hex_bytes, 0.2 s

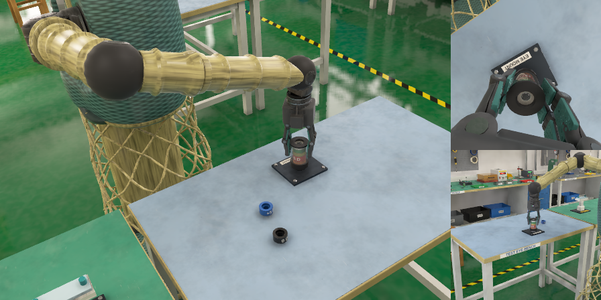R 135 775 1057, 1 100 0, 96 -1 -27, 47. Base. Camera 852, -6 59 81, 100 9 0

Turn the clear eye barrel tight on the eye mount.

8028048017FA7F5CFDA1F800800800
